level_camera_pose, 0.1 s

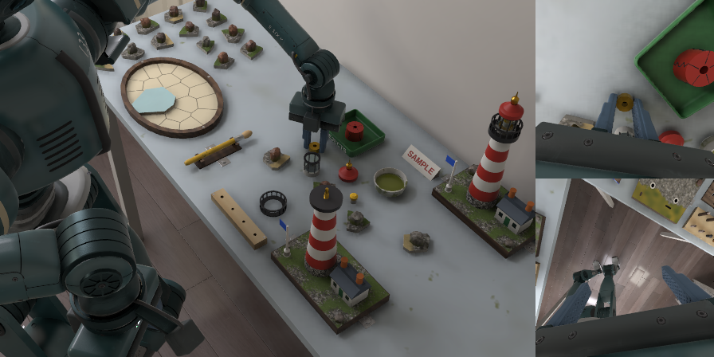R -151 674 345, 0 100 0, -26 0 -97, 110. L 98 1034 1061, 0 100 0, 93 0 -37, 25. Base. Camera 1850, 0 73 68, 100 1 0
R462668336500600500474500403110 L525759515500600500593500463025 B500500500

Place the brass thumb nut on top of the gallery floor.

L525758515500600500593500463015
